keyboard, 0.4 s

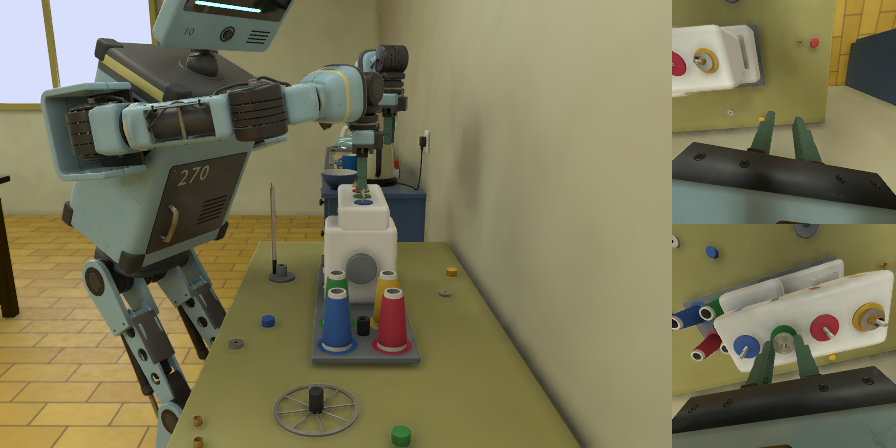R 60 239 1210, 0 100 0, 3 0 100, 28. L 143 170 1464, 0 100 1, 30 -1 95, 26. Base. Camera 517, 0 27 96, 100 0 0

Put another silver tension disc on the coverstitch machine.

R> a1 f9 x28
